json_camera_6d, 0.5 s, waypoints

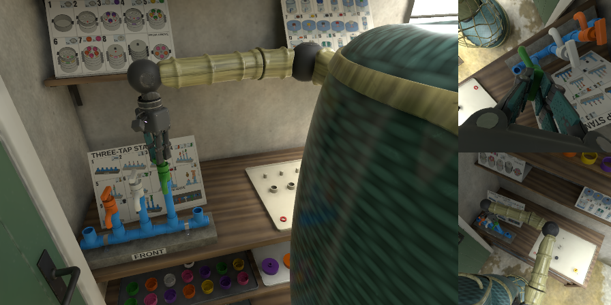R -207 7 765, 4 87 49, -83 -24 49, 14. Base. Camera 722, -4 -87 -48
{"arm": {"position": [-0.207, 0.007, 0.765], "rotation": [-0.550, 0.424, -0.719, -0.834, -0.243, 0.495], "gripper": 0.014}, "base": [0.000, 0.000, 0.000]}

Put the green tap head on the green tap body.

{"arm": {"position": [-0.208, 0.008, 0.766], "rotation": [-0.648, 0.386, -0.657, -0.761, -0.288, 0.582], "gripper": 0.032}, "base": [0.000, 0.000, 0.000]}
